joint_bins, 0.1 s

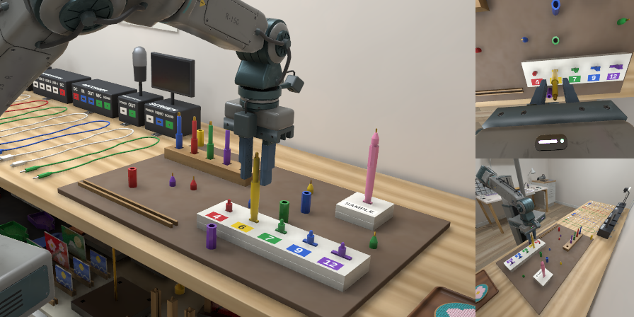R joints -87 -47 -108 100 -48 70 5, 411 -360 927, 0 0 -100, -22 -97 0, 31. Torso joints 446. Camera -398 -722 1281, 84 41 -35, 45 -89 3

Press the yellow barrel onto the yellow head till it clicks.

128 128 128 128 128 128 128 92 128
